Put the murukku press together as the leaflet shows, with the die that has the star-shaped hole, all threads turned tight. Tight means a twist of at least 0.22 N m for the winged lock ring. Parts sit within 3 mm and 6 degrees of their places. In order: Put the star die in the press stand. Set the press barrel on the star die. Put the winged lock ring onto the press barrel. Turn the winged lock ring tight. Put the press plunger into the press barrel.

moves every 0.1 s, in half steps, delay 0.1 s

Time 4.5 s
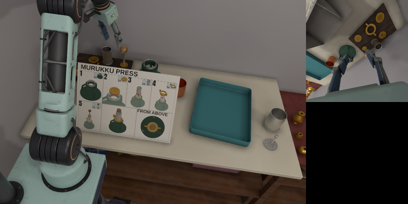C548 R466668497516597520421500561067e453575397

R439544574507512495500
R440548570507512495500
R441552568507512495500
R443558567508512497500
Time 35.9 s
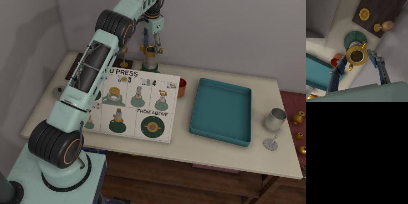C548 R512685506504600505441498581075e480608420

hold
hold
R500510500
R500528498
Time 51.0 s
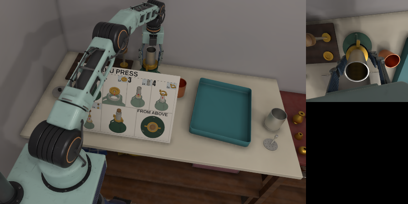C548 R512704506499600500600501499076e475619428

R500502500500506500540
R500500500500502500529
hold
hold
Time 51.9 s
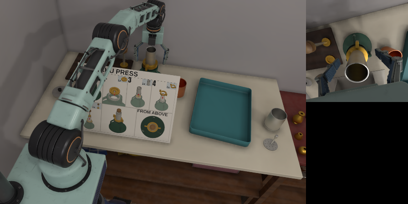C548 R512704506500600500600500498124e475620428

R502500498502400500500
R500498500502392500500
R500500500500390500500
R500500500500392500500
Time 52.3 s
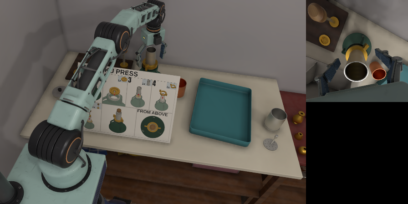C548 R512704506500600500577500564124e477619427

R500500500500392500500
R500500500502392502500e519500494
R500500500500392502500
R502500500500392500500
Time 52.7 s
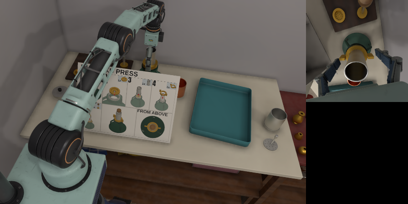C548 R512704506500600500505500600124e480619426

R498500500502390500500
R500500498502392502500
R500498498500392500500
R500502500500392500500
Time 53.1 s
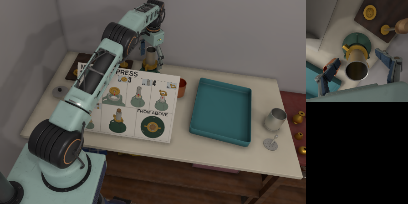C548 R512704506500600500430500571124e483619425

R500500500500390500500
R502500500500390500500
R500500500502392502500
R500502500502392502500
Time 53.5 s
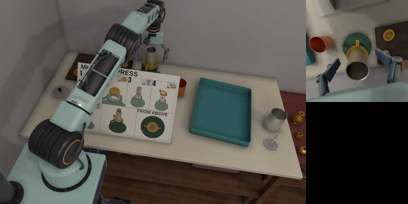C548 R512704506500600500400500496124e484620424

R500500498500390500500
R498500498500390500500
R500500500502390500500e518506497
R500500500502390502500
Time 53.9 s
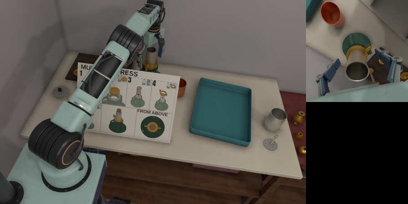C548 R512704506500600500435500424124e487621423

R500500500500392502500
R500500500500390500500
R498500500502390500500
R500500500502392500500
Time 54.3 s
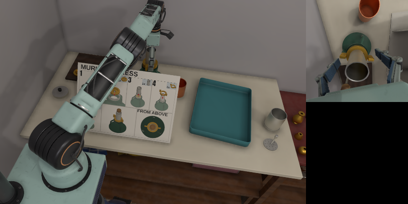C548 R512704506500600500513500401124e489622422

R502500500502396500460
R500502500500414502460
R498500500500438502460
R500500500500468500460
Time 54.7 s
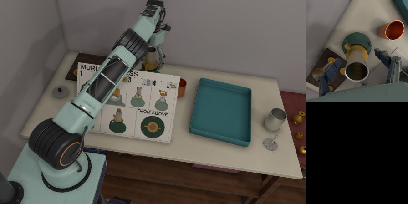C548 R512704506500600500577500436118e491623422

R500498500500490500460
R500500500500498500472
hold
hold
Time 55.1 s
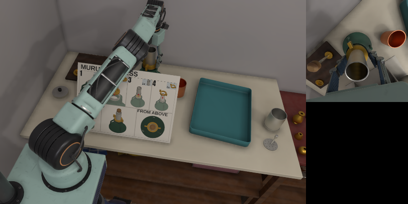C548 R512704506500600500586500448075e491624422

hold
R500502500500528500500
R500502500500558498500
R500502500498584498500
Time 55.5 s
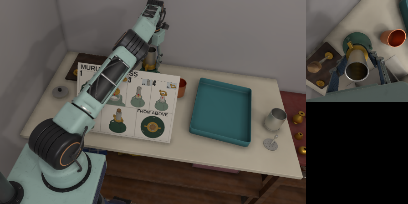C548 R512704506500600500581500442075e491623421

R500502500498600498500
R500502500498606498500
R500502500498608498500e495500507
R500502500496608499500
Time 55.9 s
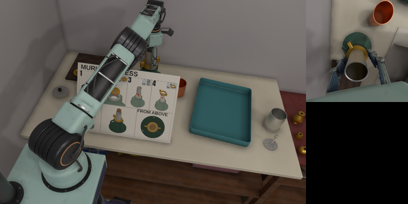C548 R512704506500600501524501403075e490621422

R502502500496608501500
R502500500496608501500
R500500500496608499500
R500500500496608501500
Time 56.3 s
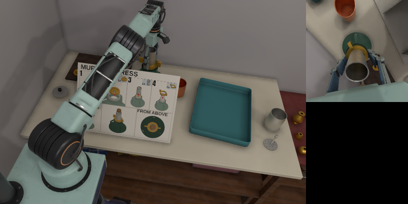C548 R512704506500600501445501416075e488620422

R502500500498608500500
R502500500498608500500
R502500500498608500500
R502500500498608500500
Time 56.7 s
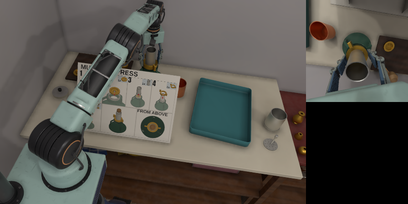C548 R512704506501600500402501483075e485620424

R502500500500608500500
R502500500500608500500
R502500500500608500500
R502500500498608500500
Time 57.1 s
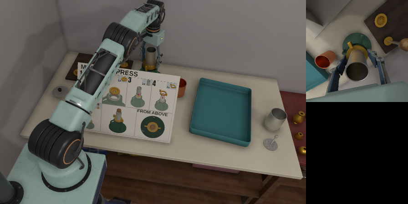C548 R512704506500600500420500560075e483619425

R502500500498608498500
R500500500498606498500
R500500502498608498500
R500500502498608498500e492502503
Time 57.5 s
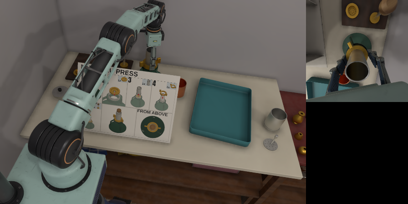C548 R512704506499600501489499599075e480619425

R500500502498608498500
R502500502498608500500
R502500502496610501500
R502500502496608501500
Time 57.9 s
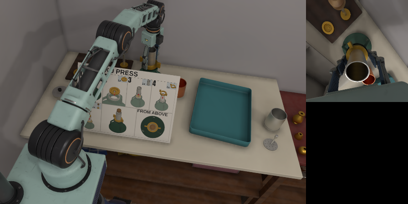C548 R512704506500600501565499576075e478618426

R502500502498606500500
R502500502500590500500
R502500502500570500540
R502500502500542500540
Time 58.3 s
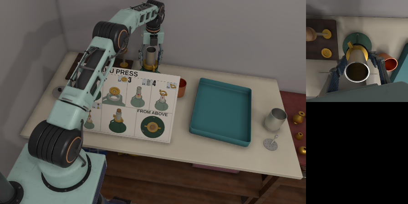C548 R512704506500600500600500510075e475619427

R502500502500518500540
R498500500500504500540
R498500500500500500529
hold
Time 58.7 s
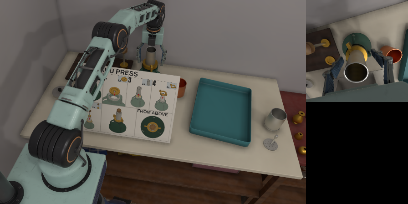C548 R512704506500600500599500489109e475619428

hold
hold
hold
R500500500500472500500
R500500500500442500500
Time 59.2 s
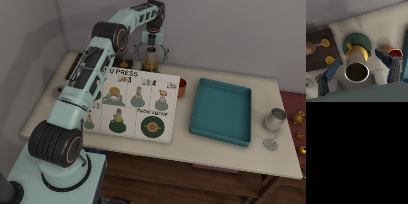C548 R512704506500600500599500490124e475619428

R500500500500418502500
R500500500500400502500
R500500498500392500500
R498500500502390500500
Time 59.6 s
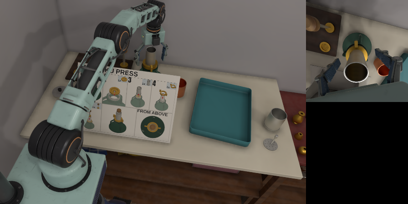C548 R512704506500600500589500546124e477620427

R500500500502390500500
R502500500500392500500
R498500500500392500500
R498502500500392502500
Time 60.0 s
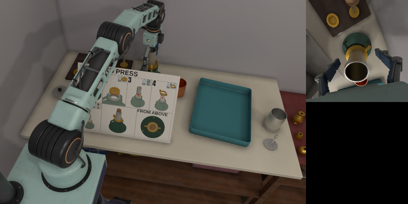C548 R512704506500600500526500597124e479619426

R500500500500392502500
R500500500500392500500
R500500500502394500500e517498493
R500500500502392502500
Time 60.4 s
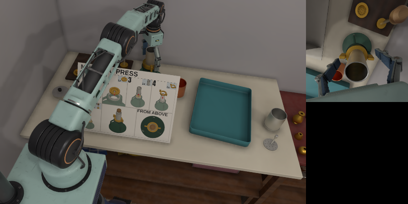C548 R512704506500600500447501585124e481620426

R500500500500392502500
R498500500500396500460
R500500500502414500460
R502500498502440500460
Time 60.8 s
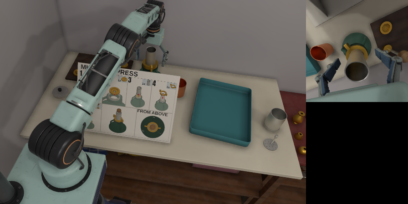C548 R512704506500600500402500519122e484620424

R500500498500468500460
R498500502500490500465
hold
R500500500500500500500
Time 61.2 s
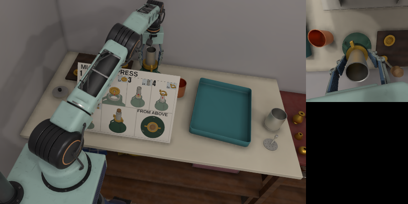C548 R512704506500600500400500490075e485620424

hold
hold
R500500500500528500500
R500500500500556500500
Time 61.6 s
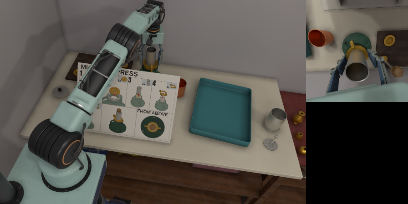C548 R512704506500600500400500492075e485620424

R500500500498580500500
R500500500498596500500
R500500500500604500500
R500500500500604498500
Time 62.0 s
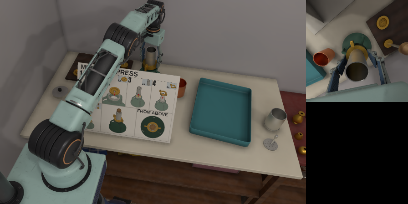C548 R512704506500600500416500554075e483620425

R500500500498598498500
R500500500498590498500
R498500500498578498500
R498500500498568498500
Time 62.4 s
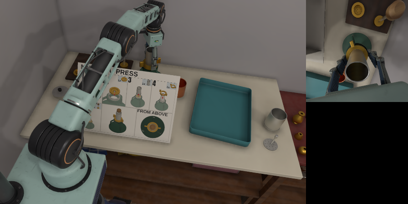C548 R512704506500600500472499596075e481619425

R498500502498554498500
R498500502498542498500
R498500502498530500500
R498500502498522500500
